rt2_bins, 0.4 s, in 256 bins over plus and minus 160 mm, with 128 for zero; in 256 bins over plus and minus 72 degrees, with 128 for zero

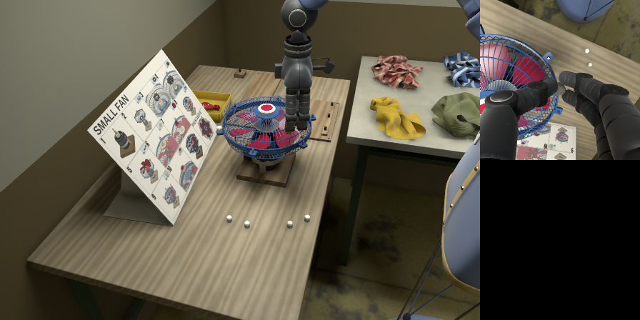R 555 -24 234, -2 5 -100, -41 91 5, 3, tips 0 -15 175, 15 7 176, -15 14 178. Base. Camera 317 779 782, 34 -70 -62, -91 -41 -4

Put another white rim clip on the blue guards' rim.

0 125 43 124 130 129 166 255 128 128 128 128 128 128 128 128 128 128 128 128
